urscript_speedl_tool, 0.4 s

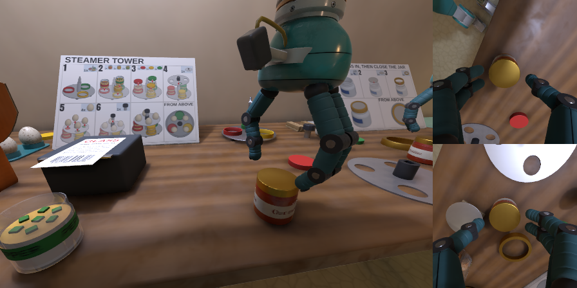R 513 92 344, -4 100 -4, -76 0 65, 62, tips 0 -40 145, 12 38 146, -12 39 147. L 82 93 181, -4 100 -3, -56 0 83, 62, tips 0 40 145, 12 -39 146, -12 -39 147. Base. Head 2 21. Camera 178, 0 36 93, 100 0 0

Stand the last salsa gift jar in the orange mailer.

speedl(in_tool([-0.002, 0.000, 0.042, 0.00, 0.00, 0.00]), a=5) # right
rq_move(129) # right
set_thumb([0.000, 0.000, 0.000]) # right
set_index([0.000, 0.000, 0.000]) # right
set_middle([0.000, 0.000, 0.000]) # right
speedl(in_tool([-0.002, -0.001, 0.051, 0.00, 0.00, 0.00]), a=5) # left
rq_move(129) # left
set_thumb([0.000, 0.000, 0.000]) # left
set_index([0.000, 0.000, 0.000]) # left
set_middle([0.000, 0.000, 0.000]) # left
set_base([0.000, 0.000, 0.000])
set_head([0.00, 0.00])
